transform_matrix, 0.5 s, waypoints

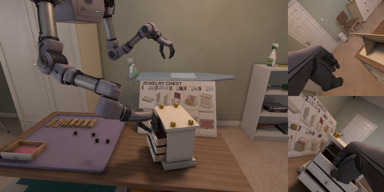R 507 -251 955, 36 24 -90, 67 61 43, 7, tips 15 36 124, 22 60 126, 5 57 126, -11 55 123, -29 53 109. L 447 299 1191, 11 6 -99, -99 8 -10, 25, tips 15 -27 124, 22 -67 125, 5 -66 125, -13 -67 122, -32 -68 110. Base. Camera 693 -829 1329, -33 88 -35, 94 34 -2
right matrix: -0.652 0.666 0.363 0.507 0.755 0.610 0.239 -0.251 -0.062 0.430 -0.901 0.955; gripper: 0.007; thumb: 0.015 0.036 0.124; index: 0.022 0.060 0.126; middle: 0.005 0.057 0.126; ring: -0.011 0.055 0.123; little: -0.029 0.053 0.109
left matrix: -0.071 -0.992 0.105 0.447 -0.995 0.078 0.064 0.299 -0.072 -0.100 -0.992 1.191; gripper: 0.025; thumb: 0.015 -0.027 0.124; index: 0.022 -0.067 0.125; middle: 0.005 -0.066 0.125; ring: -0.013 -0.067 0.122; little: -0.032 -0.068 0.110
base: 0.000 0.000 0.000

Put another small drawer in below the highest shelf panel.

right matrix: -0.652 0.665 0.363 0.503 0.755 0.610 0.240 -0.253 -0.062 0.430 -0.901 0.968; gripper: 0.018; thumb: 0.015 0.031 0.125; index: 0.022 0.063 0.126; middle: 0.005 0.064 0.126; ring: -0.013 0.063 0.121; little: -0.031 0.063 0.109
left index: 0.022 -0.067 0.126
